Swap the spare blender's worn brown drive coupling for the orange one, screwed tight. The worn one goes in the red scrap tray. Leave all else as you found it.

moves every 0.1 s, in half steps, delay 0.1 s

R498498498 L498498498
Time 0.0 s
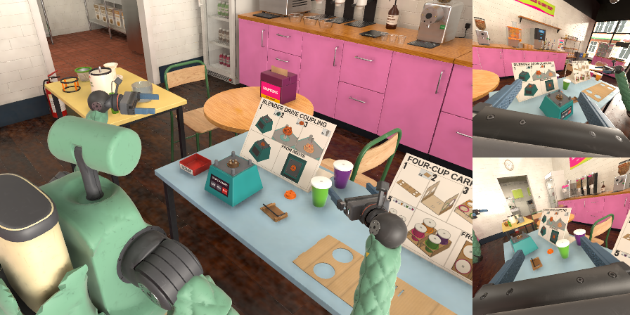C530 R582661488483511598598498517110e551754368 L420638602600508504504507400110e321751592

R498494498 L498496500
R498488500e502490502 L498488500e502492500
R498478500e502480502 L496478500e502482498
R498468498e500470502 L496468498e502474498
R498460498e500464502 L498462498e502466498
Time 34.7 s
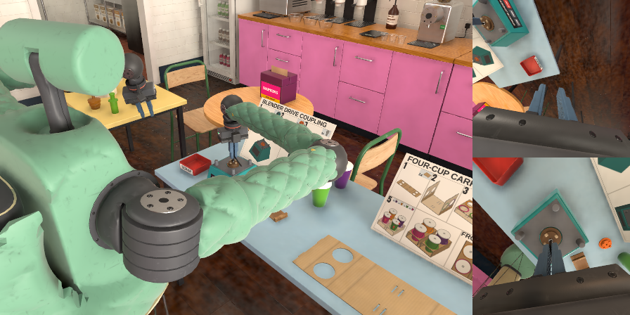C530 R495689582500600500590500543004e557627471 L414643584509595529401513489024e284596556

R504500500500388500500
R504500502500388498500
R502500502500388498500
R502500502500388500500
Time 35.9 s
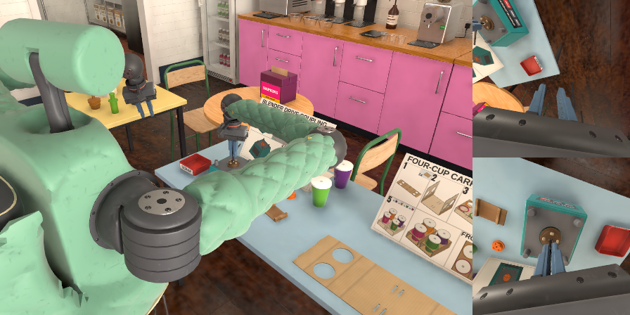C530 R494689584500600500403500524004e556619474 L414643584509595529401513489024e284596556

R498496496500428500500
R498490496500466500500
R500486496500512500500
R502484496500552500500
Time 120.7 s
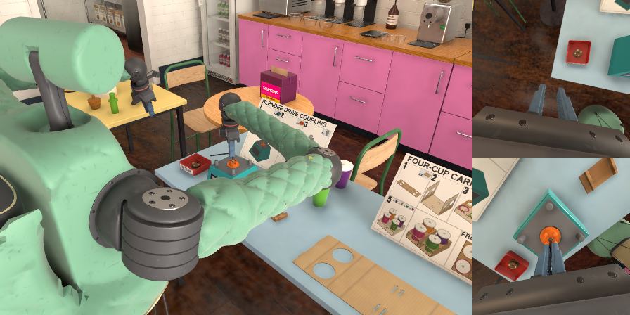C530 R493687583500600500528500404004e555633472 L409655617508595531562519424024e285597557

R505496492500386500500
R504496494500386500500
R504496496500386500500
R504498496500384500500
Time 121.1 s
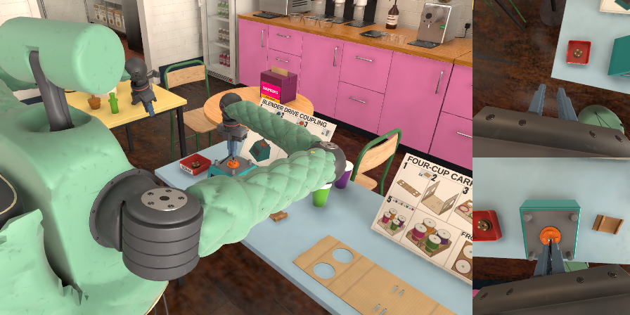C530 R494687582500600500589500455004e557629471 L409655617508595531562519424024e285597557

R506496496500384502500
R506496498500388502500
R504496498500388500500
R502496500500384500500
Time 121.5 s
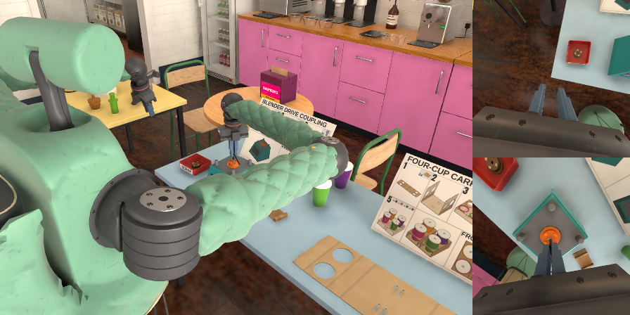C530 R495687582500600500594500535004e558625471 L409655617508595531562519424024e285597557

R502496502502384500500
R504496502502384500500
R504496502500386500500
R502496502500386500500
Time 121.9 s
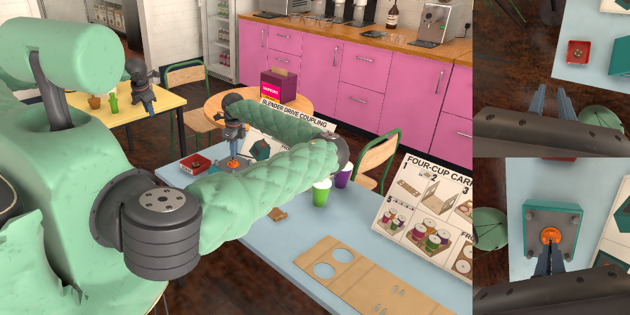C530 R495687583500600500536500593004e558622472 L409655617508595531562519424024e285597557

R498498502500384500500
R498498502500384500500
R496496502500384500500
R496494500500388500500
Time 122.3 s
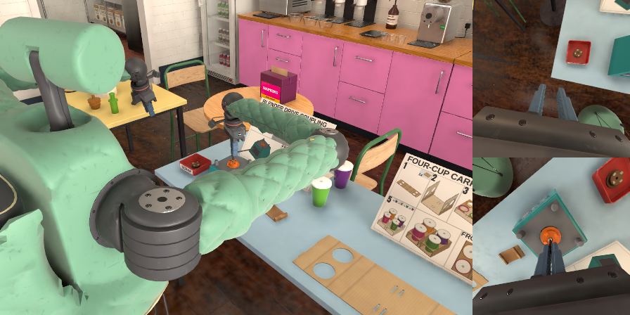C530 R495687584500600500455500589004e557619473 L409655617508595531562519424024e285597557

R496494500500386500500
R496496500500388500500
R496498498500404500500
R498498498502426500500
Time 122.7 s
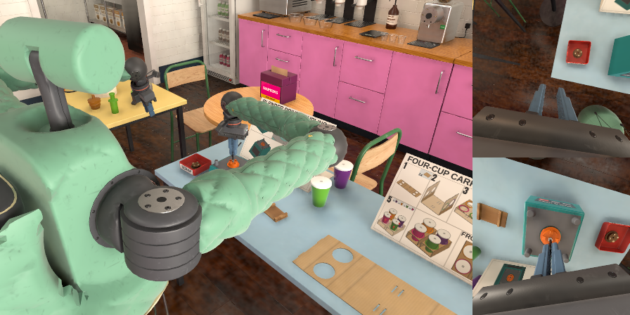C530 R494687585500600500404500529004e556617474 L409655617508595531562519424024e285597557

R498496496502458500500
R500496496
hold
R500498498500500500500
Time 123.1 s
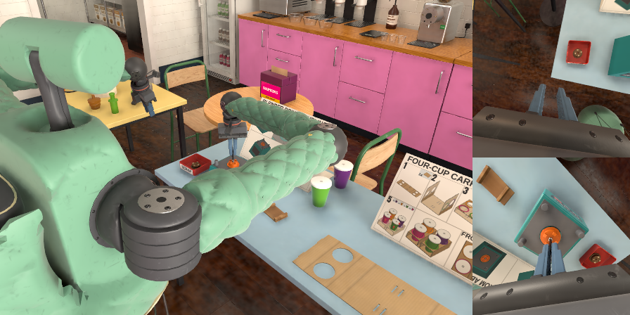C530 R494687584500600500400500493004e556617474 L409655617508595531562519424024e285597557

hold
hold
R500498496
R500500496
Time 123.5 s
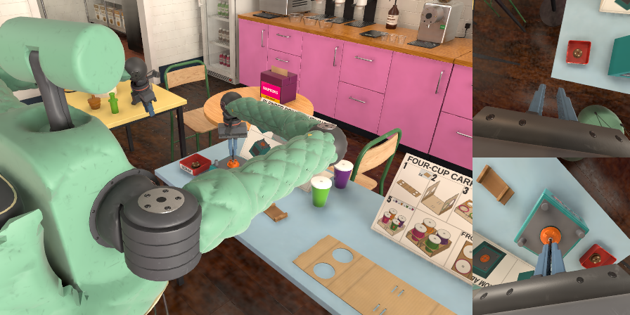C530 R494687585500600500400500493004e556617474 L409655617508595531562519424024e285597557

R500504496
R500508498500504500500
R500506498500530500500
R502502496500562500500
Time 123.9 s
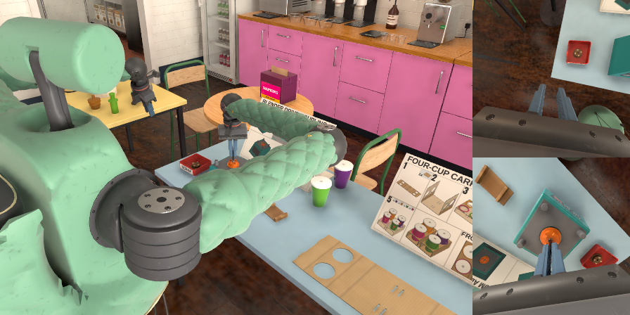C530 R494688585500600500400500496004e556617474 L409655617508595531562519424024e285597557

R504500496500588500500
R504500494500606500500
R504500494500612500500
R503500492500616500500
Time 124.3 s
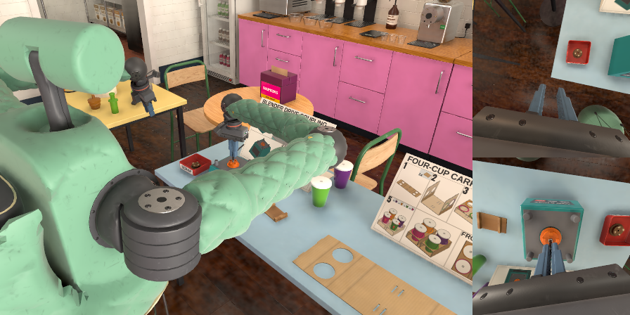C530 R495688584500600500418500558004e556619474 L409655617508595531562519424024e285597557

R503500492500616500500e492524503
R501500492500614500500e490528505
R501500492502616500500
R499500492502618500500
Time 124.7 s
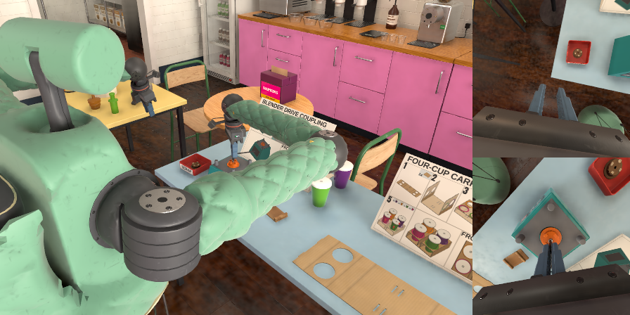C530 R495688583500600500487500599004e557621473 L409655617508595531562519424024e285597557

R499500492502614502500
R497500492500614502500
R496500494500616502500
R494500494500616500500
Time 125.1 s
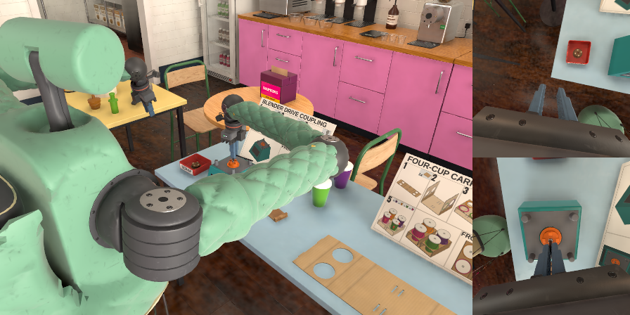C530 R495688582500600500564500577004e558624472 L409655617508595531562519424024e285597557

R494500494500616500500
R494500496500614500500
R494500498500616500500
R494500498500614500500
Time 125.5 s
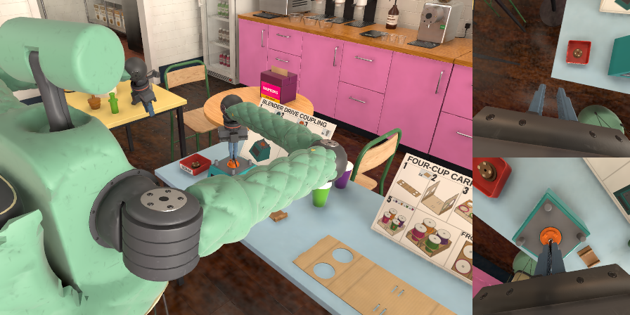C530 R494689582500600500600500505004e557627471 L409655617508595531562519424024e285597557

R494500500502616500500
R494500500502614500500
R496500502502616500500
R496500502500616502500
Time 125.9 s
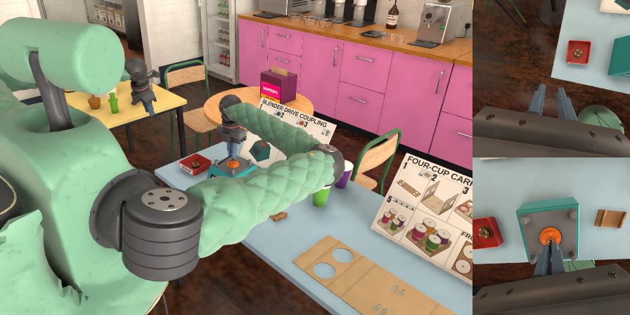C530 R493689582501600500572500430004e556631472 L409655617508595531562519424024e285597557

R498500502500618502500
R498500502500616500500
R500500502502616500500e477538508
R500500502502602500500
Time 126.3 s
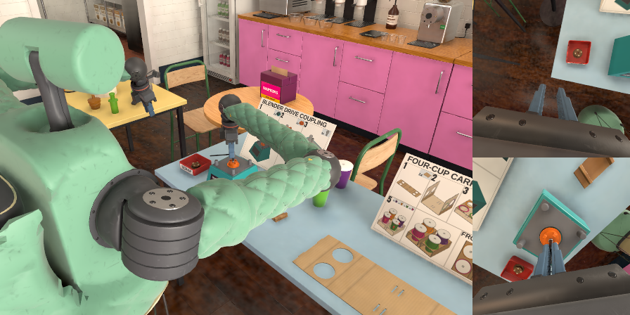C530 R493689583501600500496500400004e554636472 L409655617508595531562519424024e285597557

R500498500502586502500
R500494500500554502500
R500488498500520502500
R498486496500474500500
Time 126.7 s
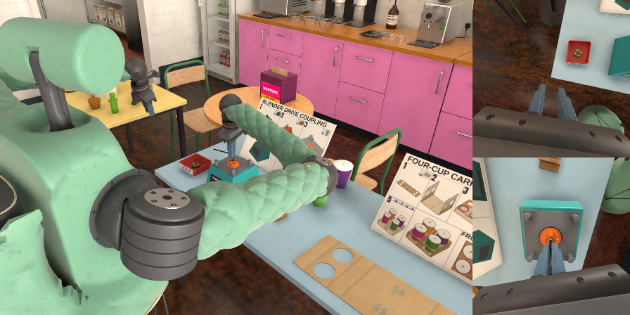C530 R493688584500600500448500415004e552641472 L409655617508595531562519424024e285597557

R498486494500434500500
R499492492500406500500
R501494492502396500500
R501496492502386500500
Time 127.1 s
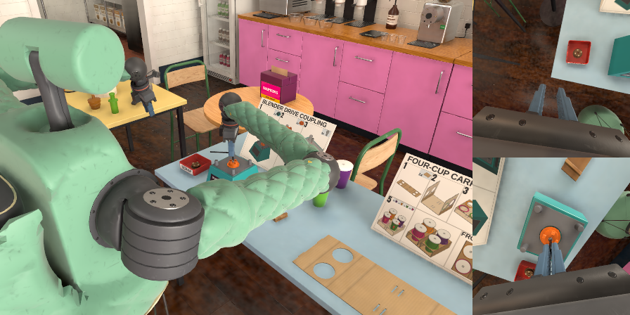C530 R492687583500600500495500400004e554637472 L409655617508595531562519424024e285597557

R503496492500388500500
R503498492500386500500
R504496494500388500500
R504496494500386500500
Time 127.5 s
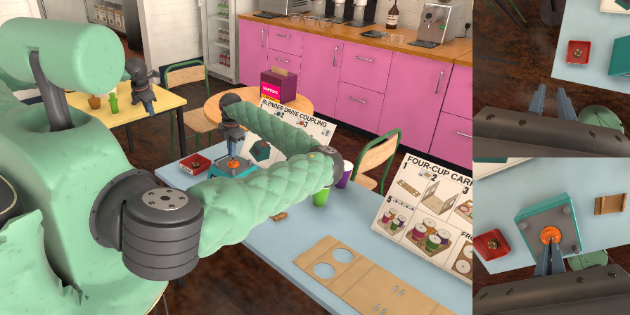C530 R493687582500600500570500429004e556632472 L409655617508595531562519424024e285597557

R504496494500386500500
R506496496502388500500
R506496496500388500500
R504496498500386500500
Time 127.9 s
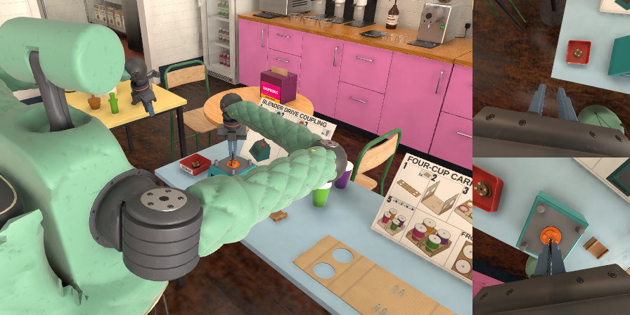C530 R494687582500600500600500503004e557628471 L409655617508595531562519424024e285597557

R504496500500386500500
R504496500500386500500
R504496500500386500500
R502496500500386500500
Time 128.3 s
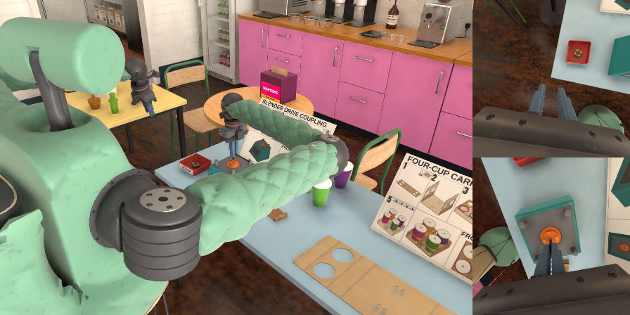C530 R495687582500600500565500576004e558624472 L409655617508595531562519424024e285597557

R502496502500388500500
R502496504500388500500
R500496502500386500500
R498498502500386500500
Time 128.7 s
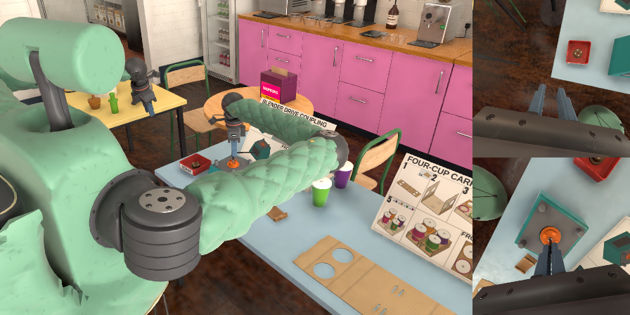C530 R495687584500600500490500599004e557621473 L409655617508595531562519424024e285597557

R498498500500384500500
R496496502500384500500
R496494500500384500500
R496496500500384500500
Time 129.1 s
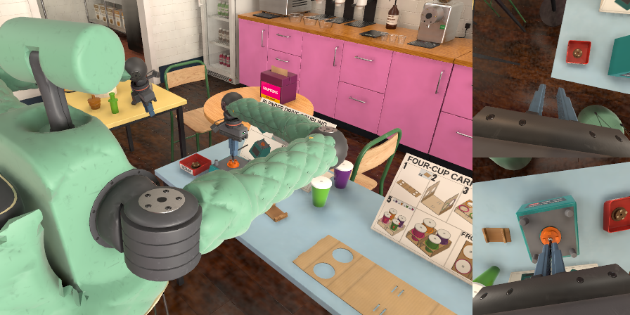C530 R495687584500600500419500559004e557619473 L409655617508595531562519424024e285597557

R496496498500402500500
R496496498500422500500
R498496498500450500500
R500498498500478500500
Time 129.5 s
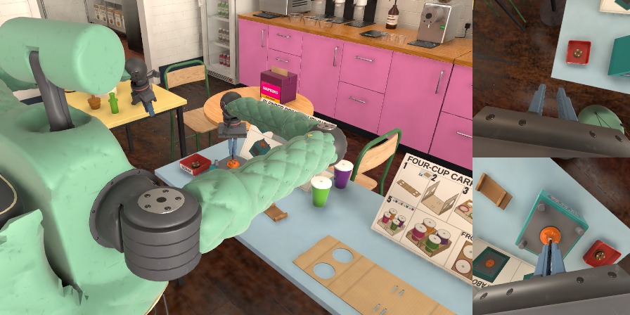C530 R494687585500600500400500498004e556617474 L409655617508595531562519424024e285597557

hold
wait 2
R498500496
R498502496
R500506496
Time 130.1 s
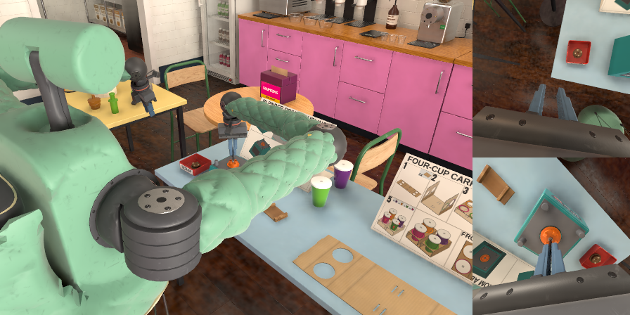C530 R494687585500600500400500493004e556617474 L409655617508595531562519424024e285597557

R502506496500508500500
R502504496500536500500
R502500496502566500500
R502500494502592500500
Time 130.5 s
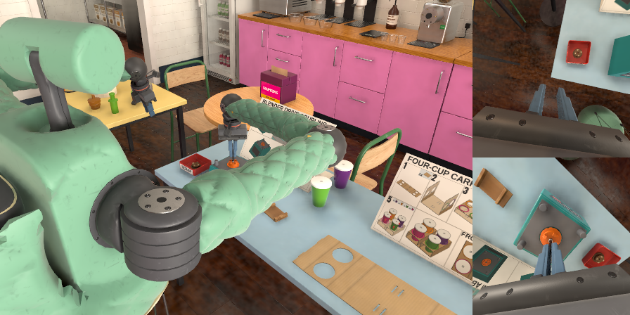C530 R494689585500600500400500503004e556618474 L409655617508595531562519424024e285597557

R504500494500608500500
R504500494500612502500
R503500492500616502500e492526503
R503500492500616500500e492528501
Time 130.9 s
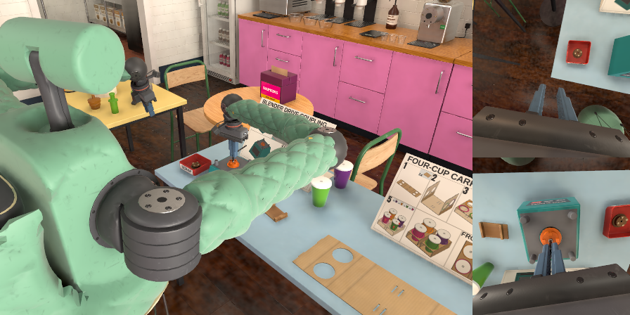C530 R495689584500600500427500568004e557619473 L409655617508595531562519424024e285597557

R501500492500614500500
R501500492500614502500
R499500490500616502500
R497500492500614500500
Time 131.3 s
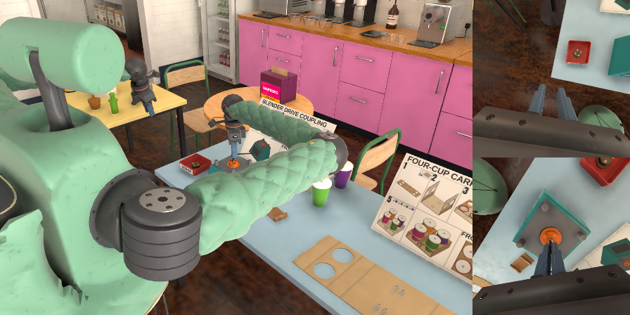C530 R495689583500600500501500600004e557623472 L409655617508595531562519424024e285597557

R497500492500614500500
R495500492500616500500
R494500494500616500500
R494500494500614500500
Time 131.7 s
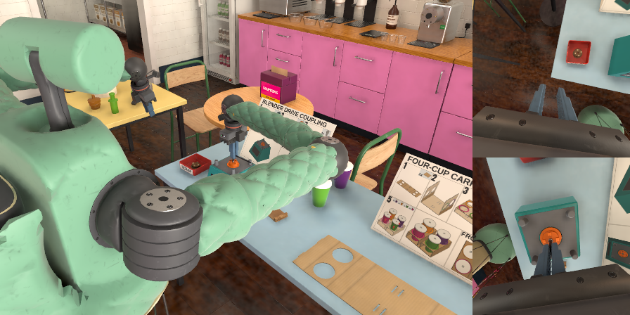C530 R495689582500600500575500566004e557626471 L409655617508595531562519424024e285597557

R494500496500618502500
R494500496500616502500
R494500498500614500500
R494500498500614500500
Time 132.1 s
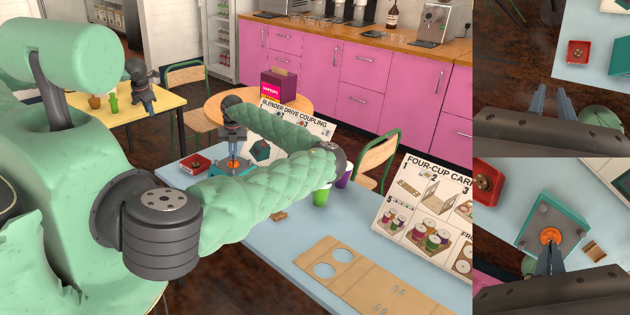C530 R494689582500600500599500490004e557629471 L409655617508595531562519424024e285597557

R494500500500616500500
R496500500500616500500
R496500502500616500500e477534510
R498500502500616502500
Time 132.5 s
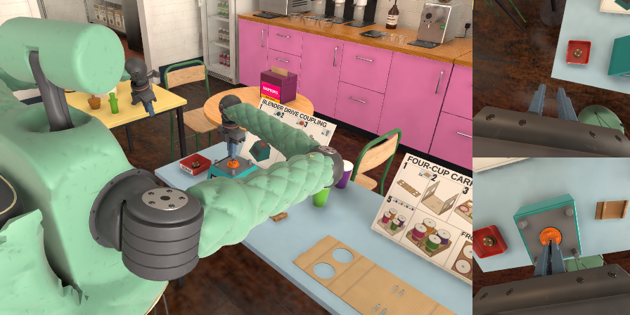C530 R493689582501600500561500420004e555633472 L409655617508595531562519424024e285597557

R498500502502614502500
R500500502502616502500
R500500502500600500500
R500498500500582500500
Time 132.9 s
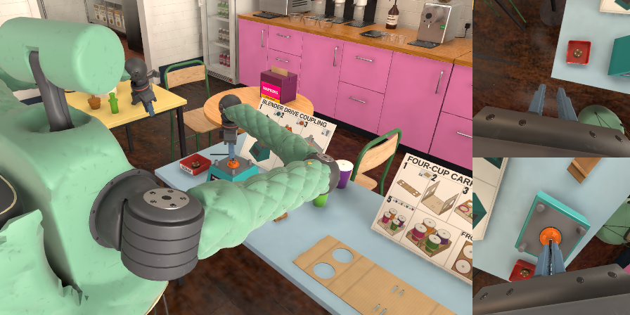C530 R493689583500600501483501402004e553639471 L409655617508595531562519424024e285597557

R500494498500548500500
R500488498500512502500
R498484496500466502500
R498486494500428500500
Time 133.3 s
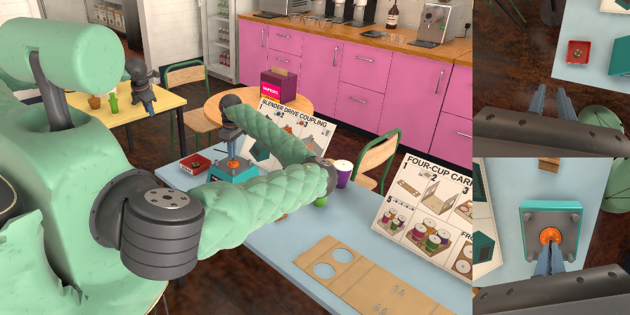C530 R493688584500600500448500414004e552641472 L409655617508595531562519424024e285597557

R499492492502404498500
R499496492502394500500
R501496492500390500500
R505496492500388500500
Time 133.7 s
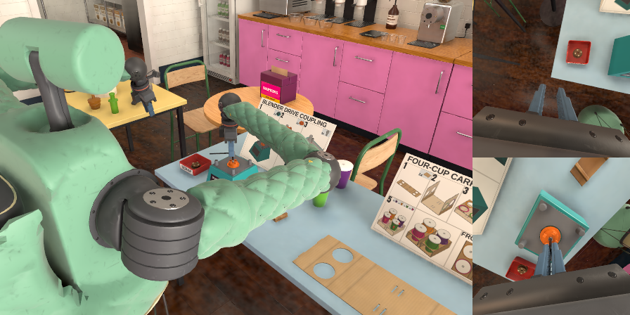C530 R492687583500600501510501400004e554636472 L409655617508595531562519424024e285597557

R505496492500386500500
R504496494500388500500
R504496494500386500500
R504496494500388500500
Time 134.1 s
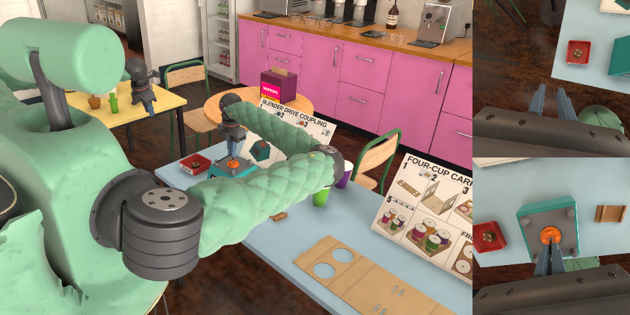C530 R493687582500600500580500440004e556631471 L409655617508595531562519424024e285597557

R506496496500384500500
R504498496500386500500
R504496498500388500500
R504496500500388500500
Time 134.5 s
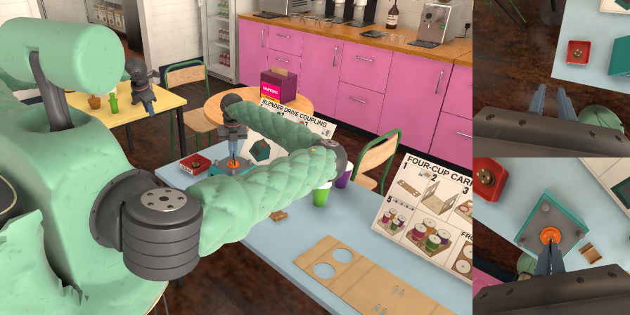C530 R494687582500600500598500518004e557627471 L409655617508595531562519424024e285597557

R504496500500384500500
R504496500500384500500
R504496502500388500500
R502496502500386500500
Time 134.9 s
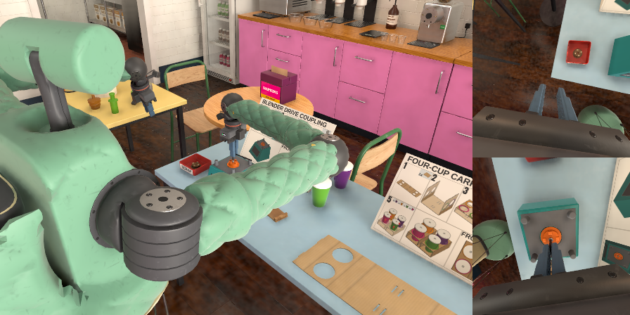C530 R495687582500600500554500584004e558623472 L409655617508595531562519424024e285597557

R500496502500384500500
R500496502500386500500
R498496502500386500500
R498496502500386500500
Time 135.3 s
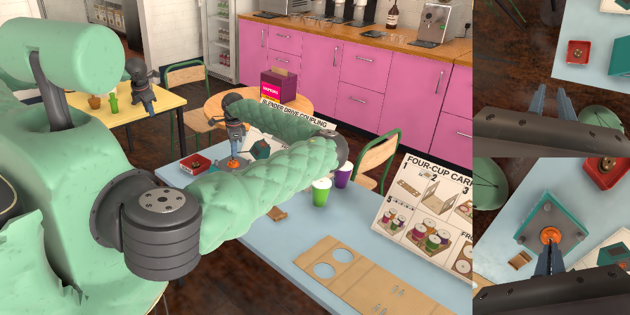C530 R495687584500600500475500597004e557620473 L409655617508595531562519424024e285597557

R496496502500384500500
R496496500500386500500
R496496498500388500500
R496496498500404500500
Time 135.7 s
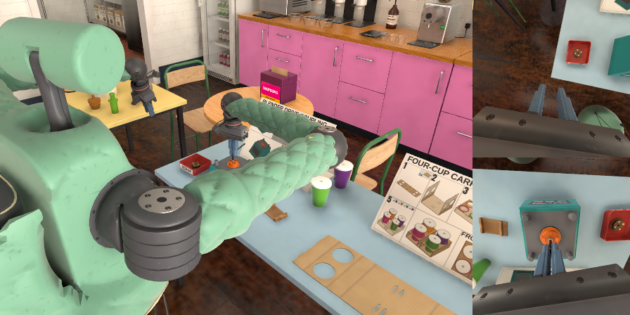C530 R494687584500600500412500547004e556618474 L409655617508595531562519424024e285597557

R496498498500426500500
R498498498500458500500
hold
R500496496
